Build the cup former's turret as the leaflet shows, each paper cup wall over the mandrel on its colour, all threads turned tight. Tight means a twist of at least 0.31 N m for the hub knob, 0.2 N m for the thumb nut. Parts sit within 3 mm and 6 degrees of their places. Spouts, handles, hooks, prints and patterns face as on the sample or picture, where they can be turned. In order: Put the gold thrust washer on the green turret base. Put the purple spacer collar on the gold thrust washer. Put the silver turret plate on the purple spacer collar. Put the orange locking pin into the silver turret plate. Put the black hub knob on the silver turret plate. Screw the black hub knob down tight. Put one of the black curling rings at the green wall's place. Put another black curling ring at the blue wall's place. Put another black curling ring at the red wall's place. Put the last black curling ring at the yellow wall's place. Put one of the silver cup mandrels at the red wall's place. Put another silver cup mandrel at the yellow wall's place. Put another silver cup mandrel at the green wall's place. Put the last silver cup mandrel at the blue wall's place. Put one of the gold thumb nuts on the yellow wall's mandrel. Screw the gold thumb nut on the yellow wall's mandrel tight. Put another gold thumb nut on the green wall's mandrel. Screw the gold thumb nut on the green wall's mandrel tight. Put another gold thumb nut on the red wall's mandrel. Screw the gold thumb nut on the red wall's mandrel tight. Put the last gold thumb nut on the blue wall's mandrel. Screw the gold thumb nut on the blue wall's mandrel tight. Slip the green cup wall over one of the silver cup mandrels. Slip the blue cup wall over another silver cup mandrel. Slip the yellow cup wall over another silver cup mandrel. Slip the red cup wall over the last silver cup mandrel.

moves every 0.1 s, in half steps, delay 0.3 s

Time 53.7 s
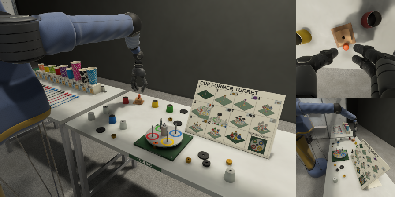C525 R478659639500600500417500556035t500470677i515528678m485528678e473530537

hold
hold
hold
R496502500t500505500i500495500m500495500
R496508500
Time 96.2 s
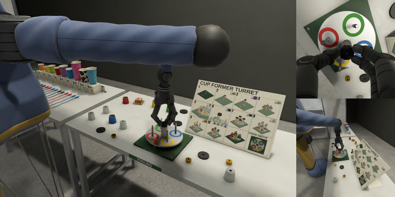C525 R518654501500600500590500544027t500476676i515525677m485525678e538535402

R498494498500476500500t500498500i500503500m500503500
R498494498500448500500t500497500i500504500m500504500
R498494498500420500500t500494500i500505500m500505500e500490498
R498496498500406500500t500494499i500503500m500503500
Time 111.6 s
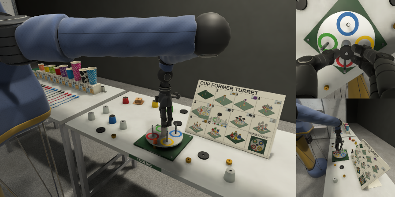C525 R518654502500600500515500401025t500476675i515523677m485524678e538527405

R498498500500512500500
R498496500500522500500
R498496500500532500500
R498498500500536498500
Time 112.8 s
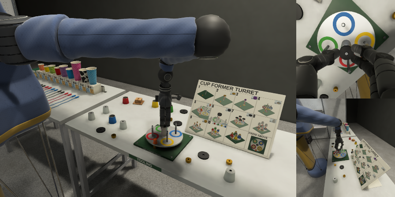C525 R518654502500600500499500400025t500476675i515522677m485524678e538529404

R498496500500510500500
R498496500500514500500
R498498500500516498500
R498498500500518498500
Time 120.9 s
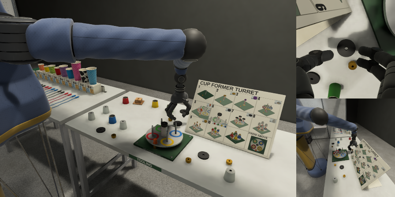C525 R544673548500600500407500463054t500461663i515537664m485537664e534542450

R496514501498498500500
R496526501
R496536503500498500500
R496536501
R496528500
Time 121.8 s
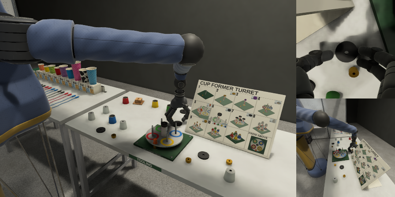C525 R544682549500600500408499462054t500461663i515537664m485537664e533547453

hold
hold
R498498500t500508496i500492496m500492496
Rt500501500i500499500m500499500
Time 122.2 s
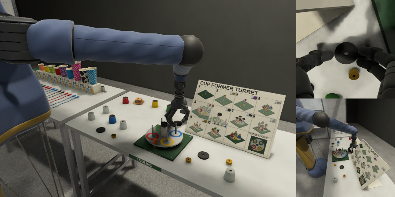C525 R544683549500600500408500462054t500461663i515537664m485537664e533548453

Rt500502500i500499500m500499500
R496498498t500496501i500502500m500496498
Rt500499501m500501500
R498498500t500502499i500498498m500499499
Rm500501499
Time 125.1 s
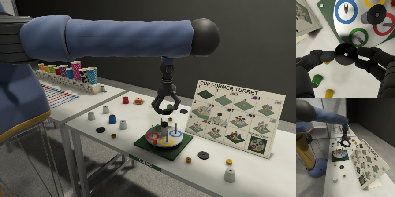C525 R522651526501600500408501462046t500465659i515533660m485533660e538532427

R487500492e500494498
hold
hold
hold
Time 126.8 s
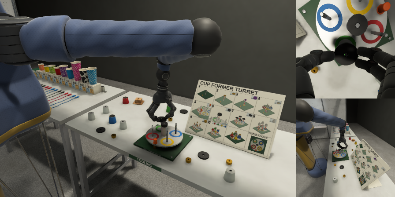C525 R516660518498600497408497462046t500465659i515533660m485533660e538532424

R498542500
R498526500
R498512500
hold
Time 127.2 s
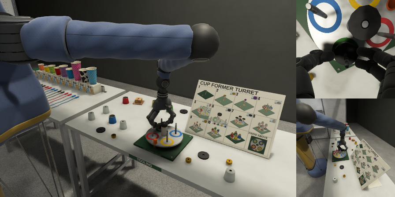C525 R516671518498600496408497461046t500465659i515533660m485532659e538536427

hold
hold
hold
hold
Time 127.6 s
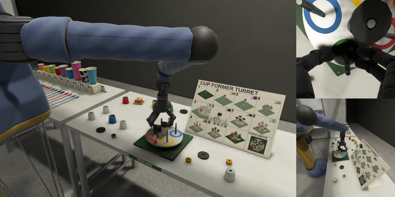C525 R516673518498600497408497462046t500465659i515533660m485532659e538538428

hold
Rt500503499i500497499m500497499
Rt500501500i500499500m500499500
Rt500499501i500501500m500501500
Rt500497505i500503503m500503503
R496498500
Ri500502502
Rt500498502
Rt500498501
R498500500
R498498500t500497500
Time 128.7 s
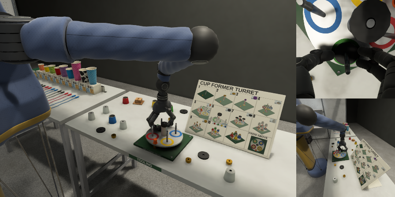C525 R516673518499600497408498462050t500464662i515536662m485535662e538538428

R496494500t500497500
R496488498t500498499
R498480498t500501498i500501502m500500502
R498474500t500501500m500501501
R498462500t500500501m500501501
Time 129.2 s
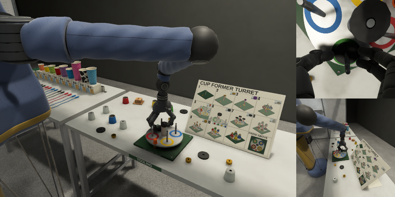C525 R516673518499600497408498462051t500462662i515536662m485536662e538538428

R496442500t500499502m500501501
R500424496500498500500
R510414487500494500500
R524418473498490500500e501462460
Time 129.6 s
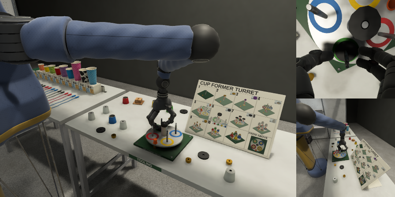C525 R516668518499600497408498462052t500462661i515537664m485536663e538536426

R537434458500486500500e499466445
R551458446500480500500
R563482433500476500500
R567500430500474500500
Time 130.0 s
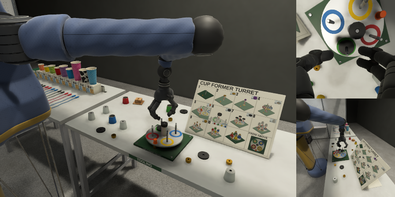C525 R518652515499600497409498458053t500462663i515537664m485537664e538528419

R569516428500474500500
R565528432502474500500e490512436
R563536433502476498500e491510442
R563540433502476498500
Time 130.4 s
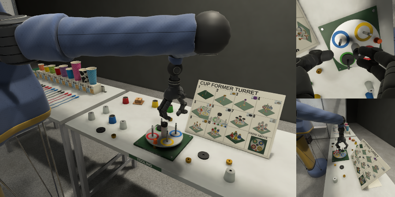C525 R532647502499600498418498443053t500462663i515537664m485537664e538527403

R563544431500476498500
R563550433500476498500
R565544436502476498500
R556544440502478498500
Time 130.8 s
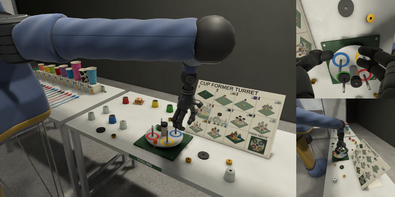C525 R546654488499600499430498429053t500462663i515537664m485537664e536528390

R547544447502482498500
R533536464502486498500
R519528476
R507516489500496498500e501500504
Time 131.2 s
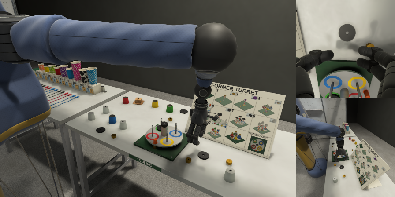C525 R560665474499600499443499418053t500462663i515537664m485537664e534532381

R500506496
hold
hold
hold
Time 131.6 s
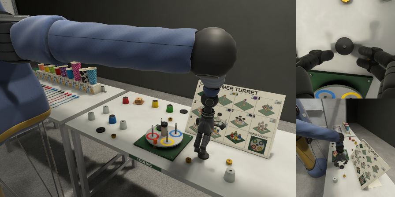C525 R565673468499600500449500414053t500462663i515537664m485537664e533534379

R498504502
R498514504
R500528504500502498500
R501538504
R500536502
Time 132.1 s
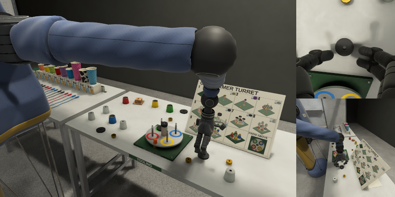C525 R566673468500600500450500414053t500462663i515537664m485537664e533534380

R498528502
R498514500
R498506500
hold
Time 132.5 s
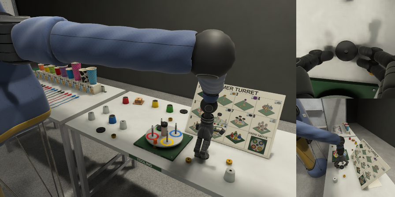C525 R566681469500600500449500414053t500462663i515537664m485537664e534536383

hold
hold
R496498500t500509496i500492496m500492496
Rt500502498i500499500m500499500
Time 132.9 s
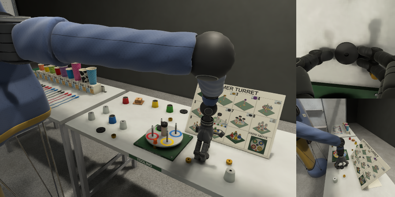C525 R566684469501600500449500414053t500462663i515537664m485537664e534537384

Rt500502498i500499500m500499500
Rt500501499
R498498498
hold
Rt500502499i500499499m500499499
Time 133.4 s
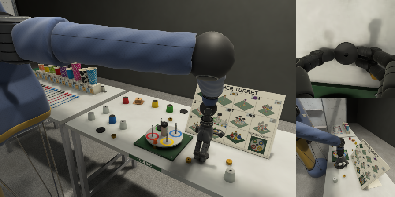C525 R566684469501600500449500414048t500465661i515535663m485534663e534537384

hold
hold
Ri500498499
hold
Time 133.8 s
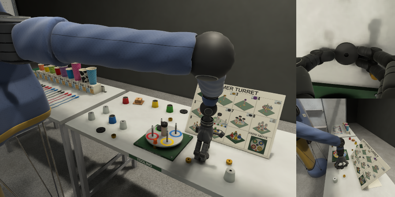C525 R566684469501600500449500414047t500465660i515535663m485534663e534537384

hold
R498494500
R498492500
R496490500
R496488500
R498486502
R496482503
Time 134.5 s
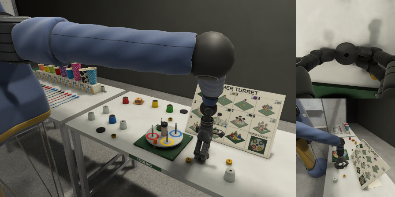C525 R566684469501600500449500414047t500465660i515535662m485534662e534537384

R491476507500498500500
R482464518500494500500
R470452530500490500500
R460444545500484500500e507482523
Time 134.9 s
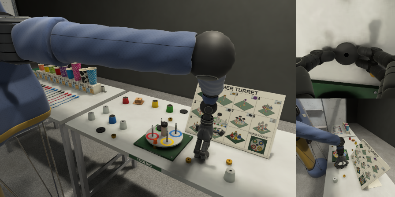C525 R566681469501600500449500414047t500465660i515535662m485534662e534536383

R451442552498482500500
R446440560500480500500
R444442560500480502500
R444444560500480502500
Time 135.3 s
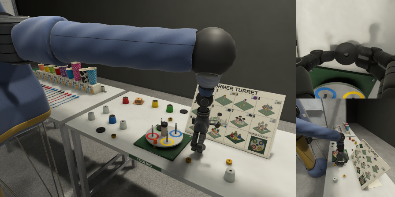C525 R561673475501600500455501411047t500465660i515535662m485534662e534534384

R444444560498480500500
R444446561498478500500e510476550
R446454560500480502500e507478553
R451466554500482502500
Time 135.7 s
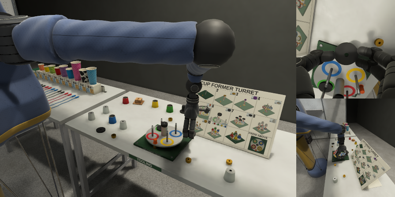C525 R550661488500600501469501405047t500465660i515535662m485534662e536530391

R459480541500486500500
R472490529500490500500
R484498514500494500500t500502499
R491500505
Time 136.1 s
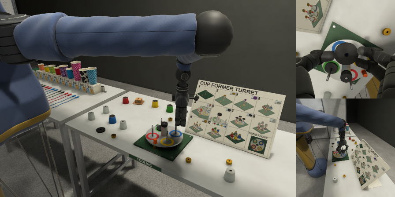C525 R539652500500600500483500401047t500465660i515535662m485534662e537526401

hold
R496498500
hold
hold
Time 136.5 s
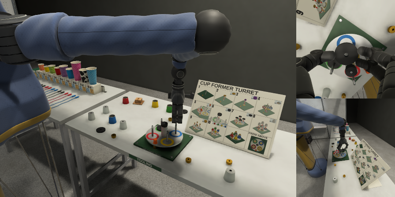C525 R535652505501600500488500401047t500465660i515535662m485534662e538526405

hold
R496500500
R496506500498500500500
R496512500496500500500
R494518499
R494520499498500500500
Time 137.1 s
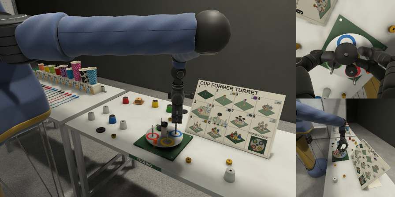C525 R535652505500600500488500401047t500465660i515535662m485534662e538526406

R496520500m500499499
R498524500
R498532500
R496542500e502516514
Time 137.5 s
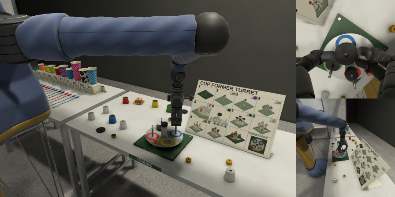C525 R535656505500600498488498401047t500465660i515535662m485534662e538527408

R496550500e502518518
R498548500
R498540500
R496522501
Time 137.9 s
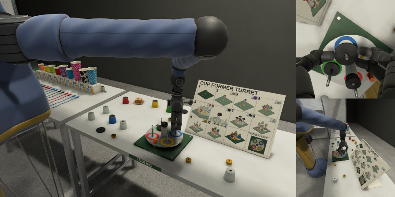C525 R535664505500600497488497401047t500465660i515535662m485534662e538530411

R496512500
hold
hold
hold
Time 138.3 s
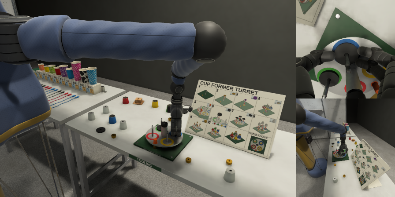C525 R535673505500600497488497401047t500465659i515535662m485534662e538533413

hold
Rt500501500i500499500
Rt500501500i500499500m500499500
Rt500498502i500501502m500502502
R498492500
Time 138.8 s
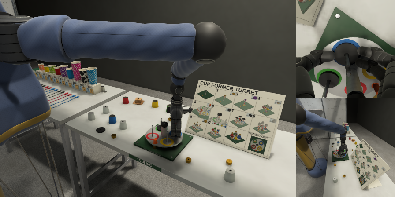C525 R535673505501600498488498401047t500465659i515535662m485534662e538534413

R498488500t500499502i500501502m500501502
R496486500
R496480500i500501500
R496472500t500499500m500501500
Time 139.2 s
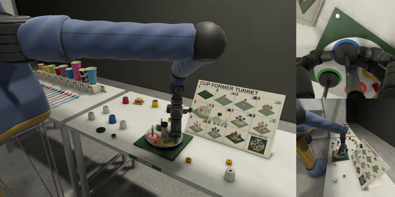C525 R535673505501600498488498401050t500464661i515536664m485536663e538534413

R498458500
R500438502t500498501
R502426514500504500500t500499501e498472502
R508422533500512500500e499470522
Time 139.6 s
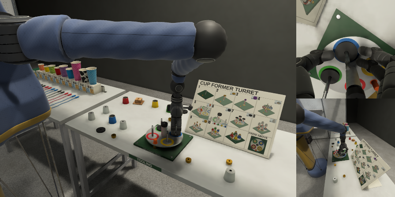C525 R535669505501600498488498401050t500464662i515537664m485536664e538532412

R513432556498518500500t500499500e500476546
R521448577500524500500e502482567
R527462592500528500500
R529468602500532498500
